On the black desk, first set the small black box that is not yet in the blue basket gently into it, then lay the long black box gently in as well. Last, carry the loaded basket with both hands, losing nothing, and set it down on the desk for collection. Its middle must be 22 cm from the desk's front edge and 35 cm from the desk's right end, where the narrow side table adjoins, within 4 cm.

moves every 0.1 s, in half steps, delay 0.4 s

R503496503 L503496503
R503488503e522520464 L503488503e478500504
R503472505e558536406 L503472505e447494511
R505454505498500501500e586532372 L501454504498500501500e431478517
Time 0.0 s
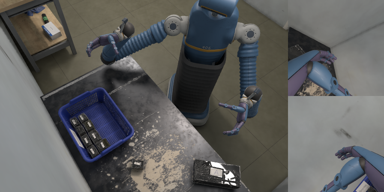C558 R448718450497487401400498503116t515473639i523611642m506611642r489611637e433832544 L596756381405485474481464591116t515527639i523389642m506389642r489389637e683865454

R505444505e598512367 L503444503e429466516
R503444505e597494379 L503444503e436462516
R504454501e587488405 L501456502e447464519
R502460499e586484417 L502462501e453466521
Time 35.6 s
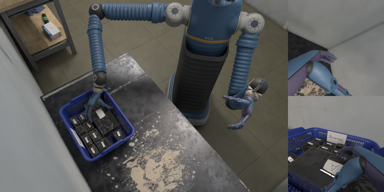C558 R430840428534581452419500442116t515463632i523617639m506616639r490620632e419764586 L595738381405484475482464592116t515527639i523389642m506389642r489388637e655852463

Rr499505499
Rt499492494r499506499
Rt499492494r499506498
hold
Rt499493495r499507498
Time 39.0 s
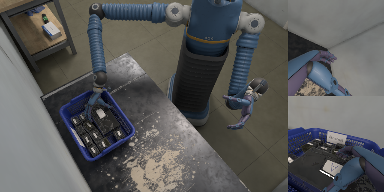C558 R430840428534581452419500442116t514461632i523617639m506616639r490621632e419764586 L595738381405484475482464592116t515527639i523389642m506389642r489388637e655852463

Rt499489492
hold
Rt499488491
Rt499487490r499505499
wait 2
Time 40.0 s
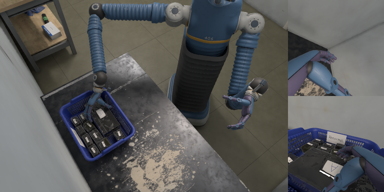C558 R430840428534581452419500442116t514460631i523617639m506616639r490621632e419764586 L595738381405484475482464592116t515527639i523389642m506389642r489388637e655852463

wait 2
R506484502 L489502501501500496500t500499501i500502500m500502500r500502500e522498494
R506464502r498506498 L473510501502500494500t500496502i500505500m500505500r500505500e547494488
R506436502r499504499 L456520503505500491500t500493502i500508500m500508500r500508500e562488484
R503416503t500492495i500498501m500498501r500496502 L441528503505500489500t500490502i500510500m500510500r500510500e568478477
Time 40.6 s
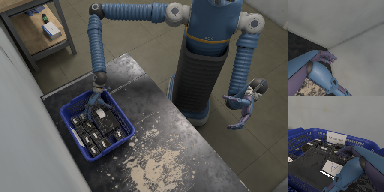C558 R430840428534581452419500442116t514460631i523617639m506616639r490621632e419764586 L595738381405484475482464592116t515527639i523389642m506389642r489388637e655852463

R497400503499496502500t501499500i500495503m500495503r501491504 L431532502506500485500t500490501i500511500m500511500r500511500e577466467
R493398504500492506500t501505504i500492503m500492502r501488506 L425536501508500486500t500491503i500511500m500511500r500511500e579450459
R482420506500486516500t501509506i500490502m500490502r501488505 L421536502508500486500t500489500i500510500m500511500r500510500e568440454
R473452507502480523500t500512508i500489501m500489501r501488503 L423538500507500483500t500489500i500510500m500510500r500510500e522454464
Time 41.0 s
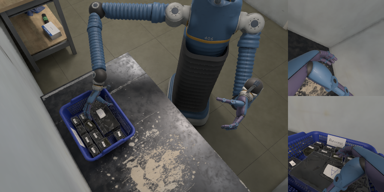C558 R431828428534581452419500441116t514455627i523616639m506616639r488626631e419762588 L586743381404491474479463591108t515520641i523398642m506398642r490397637e668849459

R469478508501476527500t500511506i500489500m500489500r500489501 L423538500507500483500t500490498i500510500m500510500r500510500e480470474
R469488508501474527500t500507504i500490500m500489500r500489500 L419534501509500484500t500495500i500505500m500505500r500505500e484458469
R468494510501476527500t500505503i500490500m500490500r500490500 L420532504509500484500i500504500m500504500r500504500e482456468
R471492509501476527500t500506503i500490500m500490500r500489500 L425532503506500485500t500498498e482452468
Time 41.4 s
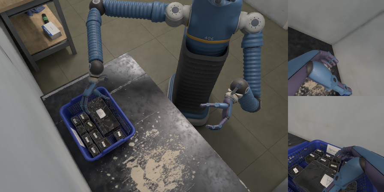C558 R426813429530585457426492434116t515464634i523605642m506604642r489610637e420759592 L569752381404503473474461588079t515505643i523412642m506412642r490411637e680839451

R471492509501476527500t500509503i500489500m500489500r500489500 L423536502506500485500t500495498e477452469
R469492508501476529500t500510503i500490500m500495500r500489500 L423534500507500483500t499500500i500503500m500502500e478440465
R470494511501476527500t500511502i500495500m500495500r500490500 L421536502509500484500t500490502i499509499m500505499e470440465
R470494511501476527500t499509503i500497500m500496500r500495500 L423536502509500484500t500497501i500501500m500501500e453456475
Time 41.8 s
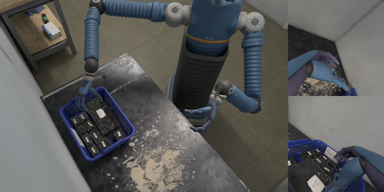C558 R418812431518591463445478419100t515474639i523589642m506589642r489594637e420759593 L549763381405518474469460586067t515501643i523419642m506419642r490418637e677830444

R469494508501476527500t500510500m500497500r500496500 L423536502509500484500t500500499i500497500m500498500e433474486
R471492509501474527500t500512500 L421532502506500485500t500504499e425476492
R470494511503474528500t500512499r500499500 L421534500506500485500e424478496
R470494511502476530500t500511500 L423534500506500485500e422476498
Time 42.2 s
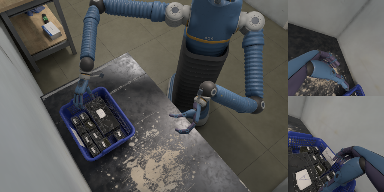C558 R411812433507594466463471412082t515485643i523582642m506582642r490583637e420758595 L534771381408529475464459584056t515494644i522425642m506422642r490418637e670819438

R470494511501476529500t500501501i500496500m500498500 L423536502509500484500e419476501
R470494511501476527500t499500500i500499500m500499500 L421534502506498485500e417474503
R470494511501476527500t500502500 L419532501506498485500e427454495
R470496511501476527500t500513502i500496499m500498499 L421536502507500483500e443422483
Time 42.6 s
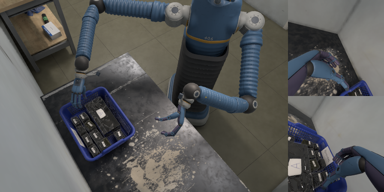C558 R403811435494594468487467407067t515499643i523581642m506581642r490582637e421757596 L516780381412540477460459582064t515498643i523420642m506419642r490418637e655814437

R472494511501476527500t500499500i500501500m500501500 L421532500508500486500e448396476
R472494511501476527500t500499500m500501500 L423534500508500486500e443388483
R470496511503474528500 L425538501506500485500e432390492
R470494511503474528500 L428538499506500485500e425394503
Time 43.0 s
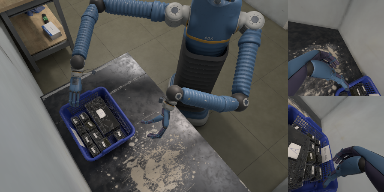C558 R395811437481592466511468406061t515503643i523579642m506580642r490582637e421757597 L498789381417552479455460580064t515498643i523419642m506419642r490418637e641804435

R470498513501476527500 L432550498508500486500e418408513
R470496513501476529500 L437554496506500487500e413422522
R472496511501476527500 L450554495505498491500e420452528
R475498510502478525500 L462550496504500493500e430490531
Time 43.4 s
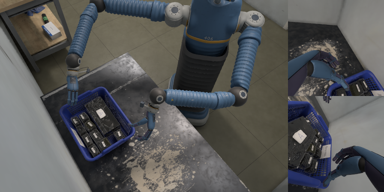C558 R388811439469588463534474410064t515502643i523580642m506581642r490582637e421756598 L481799381423562481450461577064t515498643i523419642m506419642r490418637e629781433

R483506508502484517500 L476540498502500494500
R492514506501492511500 L488528499501500496500
R499510502 L496510501
hold
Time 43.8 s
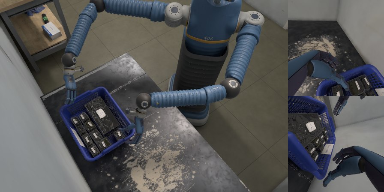C558 R380811441460581457554483417064t515502643i523580642m506581642r490582637e421757598 L470812380428568484447462576064t515498643i523419642m506419642r490418637e616770437

hold
hold
hold
R501496502 L501496502
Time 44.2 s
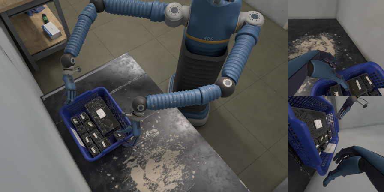C558 R379814441457579456557486419064t515502643i523580642m506581642r490582637e421757598 L468816379429569484446463576064t515498643i523419642m506419642r490418637e612772439

L503494503
R504494501
L503492503
R504494501 L503494503
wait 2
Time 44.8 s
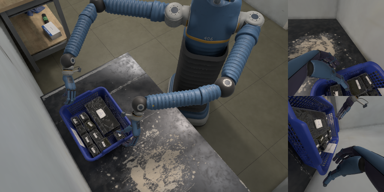C558 R378814441458579456557486419064t515502643i523580642m506581642r490582637e421757598 L468816380430569484446463576064t515498643i523419642m506419642r490418637e612771439

R501510498t500501500i500497500m500497500r500497500 L498510501t500498500i500502500m500503500r500503500
R499524496t500500499i500499500m500499500r500496500 L494524500i500501500m500501500r500504500
R496538493t500507501i500496499m500498499 L490538497t500490502i500506500m500503500
R494544492t500501500i500499500m500499500r500499500 L488544497t500498500i500502500e463524523
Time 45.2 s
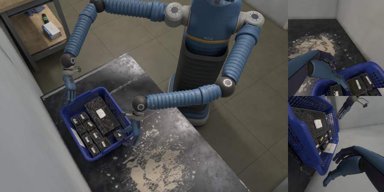C558 R379814441457579456557486419064t515502643i523580642m506581642r490582637e421757598 L468815380430569484446463576064t515498643i523419642m506419642r490418637e612771439

R495542495t500503500i500496500m500495500r500497500 L488542499t500497500i500505500m500505500r500504500e465522524
R499534498t500504500i500496500r500495500 L492532500t500497500i500505500m500505500r500505500e470518521
R501526498i500495500m500495500r500495500 L498528501m500505500r500505500
R501518498t500502500i500499500m500499500r500496500 L499520502t500498500i500501500m500501500r500503500
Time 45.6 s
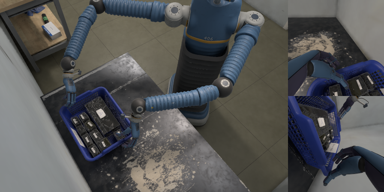C558 R377822439458579456557486419057t515506644i523577642m506578642r490578637e420758595 L465824379430569484446462575054t515492644i523424642m506422642r490422637e609776441

R502508501t500510501i500495499m500497499 L499510502t500489501i500505499m500503499
Rt500501500i500499500m500499500 Lt500480502i499510498m500505499r500504500
Rt500505501i500497500m500498500 Lt501475501i499512497m500506498r500504500
Rt500501500i500500501m500500501r500499500 Lt500505499i501498501m500499501r500501500
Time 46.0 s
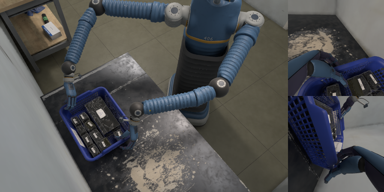C558 R376829439458579456557486419048t515510644i523573642m506573642r490573637e420760593 L464831379430569484446463576047t515490644i523428642m506427642r490427637e607779443

Rt500504500i500496501m500496501r500495500 Li501497502m500501501r500503500
Ri500496500m500496500 Li501500502m500503501r500505500
Rt500504500i500495500m500495500r500495500
Rt500504500i500494500m500495500r500495500 Li500504500m500504500r500505500
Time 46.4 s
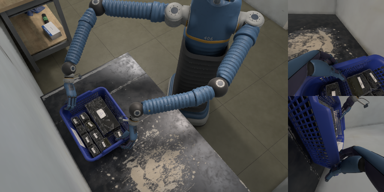C558 R376830439457579456557486419040t515515645i523570642m506571642r490571637e420760593 L463831379430569484446463576024t515474646i522438640m506432641r490431637e606779443

R502494501t500499500i500495500m500495500r500495500 Li500505500m500504500r500505500
Ri500495500m500495500r500495500 Lm500504500r500505500
Ri500495500m500495500r500495500 Li500505500m500504500r500505500
Ri500495500m500495500r500495500 Li500505500m500504500r500505500
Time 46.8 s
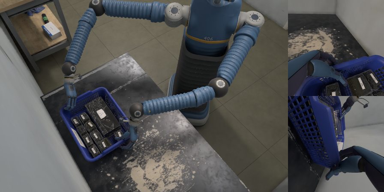C558 R376830439457579456557486419031t515519645i523564642m506566642r490565637e420760593 L463832379430569484446463575036t515487644i523438642m506435642r490436637e606779443

Ri500499500m500495500r500495500 Li500505500m500504500r499500500
Rm500495500r500498500 Li500505500m500504500r500499500
Rt500505500i499496498m500499499 Li500505500m500504500
Rt501516501i499490497m500497498r500498499 Li499500500m500504501
